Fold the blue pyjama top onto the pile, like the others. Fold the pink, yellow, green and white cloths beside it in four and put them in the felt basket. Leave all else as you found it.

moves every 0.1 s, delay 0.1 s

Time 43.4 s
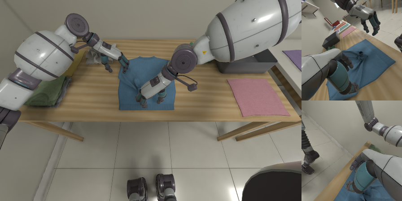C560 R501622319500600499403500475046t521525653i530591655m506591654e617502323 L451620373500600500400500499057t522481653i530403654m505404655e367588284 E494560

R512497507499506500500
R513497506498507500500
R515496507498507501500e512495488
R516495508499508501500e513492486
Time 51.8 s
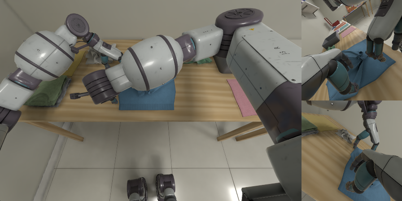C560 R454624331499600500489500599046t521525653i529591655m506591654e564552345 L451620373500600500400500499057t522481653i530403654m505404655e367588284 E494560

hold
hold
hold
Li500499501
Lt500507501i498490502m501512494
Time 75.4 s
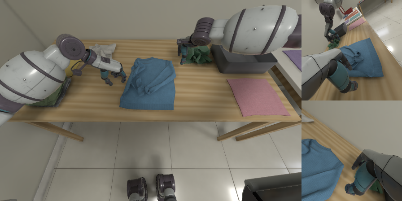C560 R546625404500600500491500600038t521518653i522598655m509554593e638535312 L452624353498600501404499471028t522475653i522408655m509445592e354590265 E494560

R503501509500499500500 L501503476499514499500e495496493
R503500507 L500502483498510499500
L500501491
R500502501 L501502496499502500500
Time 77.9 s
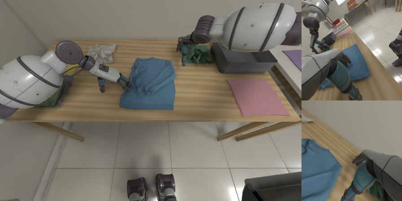C560 R547625409500600500489500599119t522486652i530627654m506630654e637535313 L452625342500600500400500492117t522512652i529373654m505377655e352589261 E494560

Lm500497500
hold
hold
R496500495500499500500t500505501i500499500m500498500 L498500500t499495501i500501500m500501500
R490500490500497500500t500509501i500496500m500495500 L496500499t499491502i500505501m500505500
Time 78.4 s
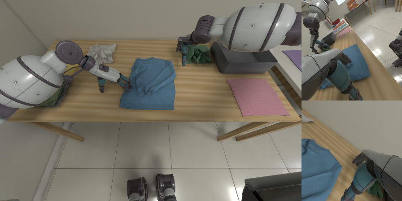C560 R547625409500600500489500599119t522486652i530627654m506630654e637535313 L452625342500600500400500492119t522513652i530372654m506370655e352589261 E494560

R484500484500494500500t500511501i500493500m500492500 L494500498t499489501i500507500m500508500
R481500480500492500500t499511500i500494499m500490500 L493500497t500489500i500507499m500510500
R479500478500492500500t499510500i500495498m500489500 L493500497t500490500m500511500
R479500478500492500500t499511500i500495499m500489500e499498501 L493500497t500490500i500506499m500511500
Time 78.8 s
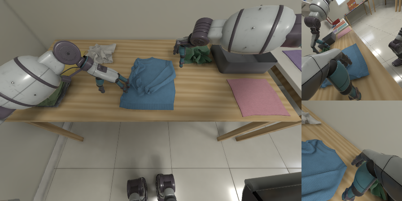C560 R542625402500600500481500598101t522498653i530618656m506622654e637535313 L450625341500600500400500492102t521502654i530381656m506377655e351588259 E494560

R478500478500492500500t500511500i500493500m500489500e498497502 L492501497t500490500i500508500m500511500
R478500479500492500500t500512500i500491500m500489500e498499502 L492501497t500489500i500510500m500511500
R478500479499492500500t500511500i500489500m500489500e497499503 L492500497t500490500i500511500m500511500
R478500479499492500500t500510500i500489500m500489500e497500503 L492500497t500491500i500511500m500511500
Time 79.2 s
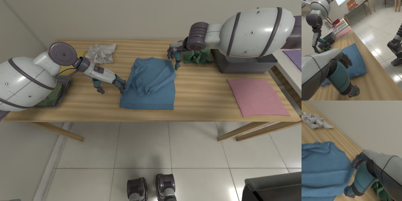C560 R532625393500600500470500595077t521512653i530610655m506608654e637535313 L447625340500600500400500492078t521489653i530391655m506391655e349587257 E494560

R478500479500492500500t500509500i500489500m500489500e497500503 L492501498t500491500i500511500m500511500
R478500480500492501500t500508500i500489500m500489500e497500503 L493501497i500505500m500505500
R478501479499492501500t500501500i500490500m500495500e496500504 L493501497t500499500i500505500m500505500
R478501480499492500500t500501500i500495500m500495500e494500506 L492500497t500499500i500504500
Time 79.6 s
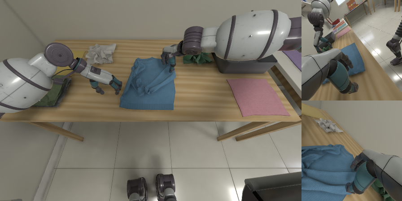C560 R523625384500600500458500591052t521523653i529596655m506594654e635535315 L443626339500600500400500492055t521479654i530403655m506404655e347586254 E494560

R478500480500492500500t500502500i500496500e493501506 L492500497t500496499i500505499m500503499
R478500480500492500500e493500506 L492501497t500500499i500501500m500501500
R477499480500492500500i500497500e492499507 L492500497t500497500i500502500m500502500
R477501480499492500500t501508499i500494499m500497500e492499508 L492501497t500501500i500499500m500500501
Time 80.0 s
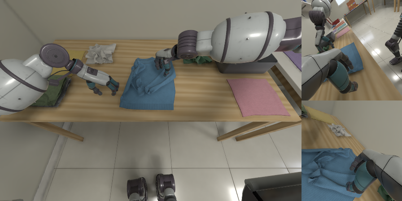C560 R514625375500600500448500585044t521525653i529589655m506589654e632535317 L440626337500600501400500492048t521476653i529408654m506407654e345584251 E494560

R477501480500491501500t500501500i501500500m499500500e492500507 L492500498
R478501481500491501500i500502500m500501500 L493500497t500501500i500499500m500499500
R478502481500492501500 L493500497
R478505481501492501500 L493501497
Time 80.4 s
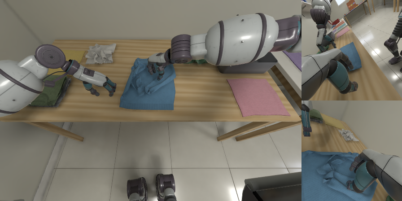C560 R504625366500600500437500578040t521528653i530588654m506589654e628535320 L437626336500600500400500492050t521477653i529407654m506407655e344582249 E494560

R477506481501491501500 L492501497
R477507482501491501500e489504509 L492501497
R477509481501492501500e487504510 L492501497
R477510481500492501500 L493500497
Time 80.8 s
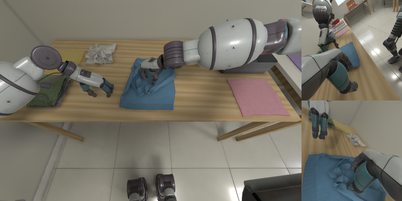C560 R495628358499600502428498569042t521527653i529589655m506590654e623537324 L433626335500600500400500492050t521477653i529407654m506406655e342581246 E494560

R477510482500492502500 L493500498
R478510483501492502500 L493500498
R483508486501493501500 L494500498
R487506490500495501500 L495500498
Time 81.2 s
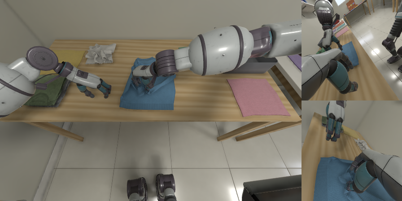C560 R485632350496600502420496560042t521527653i529589655m506590654e617541328 L430626333500600500400500492050t521477653i529407654m506406655e341579243 E494560

R493503495500497501500
R498501499500499500500
R500500500
hold
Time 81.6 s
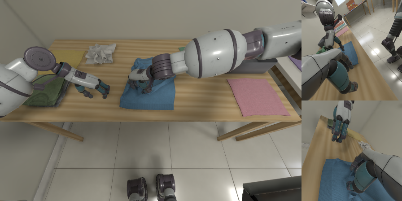C560 R481633348496600503418495556042t521527653i529589655m506590654e615543329 L429626333500600500400500492050t521477653i529407654m506406655e340578242 E494560

hold
R500503501
R500508501
R500513501e497506501
R500516501e497508501
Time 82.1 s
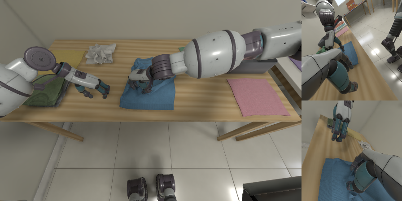C560 R481635348496600503418495556042t521527653i529589655m506590654e615544329 L429626333500600500400500492050t521477653i529407654m506406655e340578243 E494560

R500518501e498511500
R501518500e499513499
R501514500e499510499
R500510500
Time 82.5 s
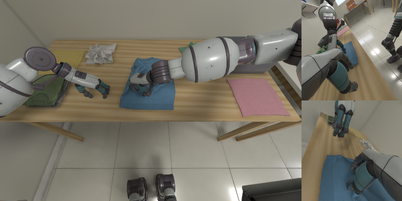C560 R481642348496600502418495556042t521527653i529589655m506590654e614548329 L429626333500600500400500492050t521477653i529407654m506406655e340579242 E494560

R500505500
hold
R500500500
hold
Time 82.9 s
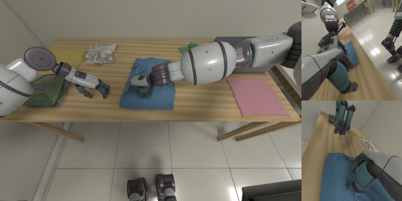C560 R481645348496600503418495556042t521527653i529589655m506590654e613550329 L429627333500600500400500492050t521477653i529407654m506406655e340579243 E494560

Rt500502500i500499500m500499500
Rt500505500i500495500m500495500
hold
Rt500505500i500495500m500495500
Rt500504500i500495500m500495500
Rt500504500i500495500m500495500
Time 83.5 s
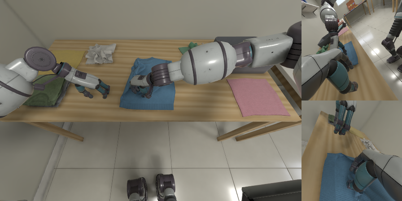C560 R481645348496600503418495556032t521532653i529584655m506585654e613550329 L429627333500600500400500492050t521477653i529407654m506406655e340579243 E494560

Rt500504500i500495500m500495500
Rt500504500i500495500m500495500
Rt500504500i500495500m500495500
Rt500504500i500495500m500495500
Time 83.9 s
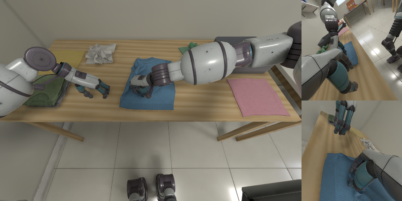C560 R481645348496600503418495556022t522536653i529578655m506579654e613550329 L429627333500600500400500492050t521477653i529407654m506406655e340579243 E494560

Rt500504500i500495500m500495500
Rt500505500i500495500m500495500
Rt500505500i500495500m500495500
Rt500505500i500494500m500495500
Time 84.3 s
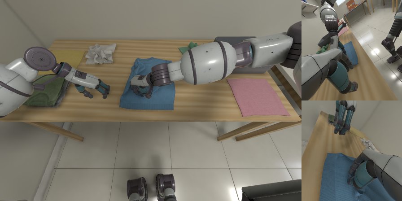C560 R481645348496600503418495556011t522541653i529572655m506573655e613550329 L429627333500600500400500492050t521477653i529407654m506406655e340579243 E494560

Rt500505500i500494500m500495500
Rt500505500i500494500m500495500
Rt500505500i500494499m500495500
Rt500506500i500494499m500494500
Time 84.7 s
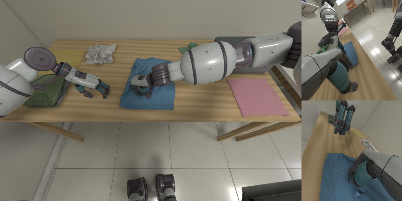C560 R481645348496600503418495556000t522546654i529566655m506567655e613550329 L429627333500600500400500492050t521477653i529407654m506406655e340579243 E494560

Rt500507499m500494499
Rt500510497i500492498m500497498
Rt502521492i499485494m500493496
Rt503531488i499479491m501490495
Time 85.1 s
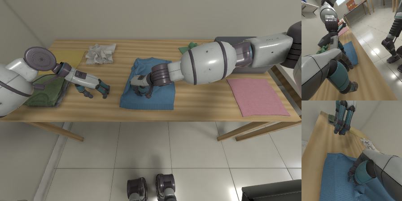C560 R481645348496600503418495556000t521547655i530565655m506563655e613550329 L429627333500600500400500492050t521477653i529407654m506406655e340579243 E494560

Rt504533486i499479491m501490495
hold
hold
hold
hold
